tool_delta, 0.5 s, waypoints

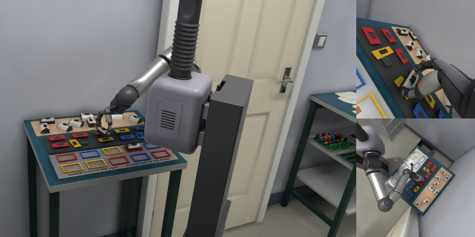R -199 716 1382, -6 100 -6, -70 0 72, 51, tips 13 7 105, 20 71 106, 6 71 105, -8 36 47. Base. Camera 1626, 6 41 91, 99 -13 0

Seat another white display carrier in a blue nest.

R567454505508501406485t501518499i499491500m500491499r500500500 B500500500
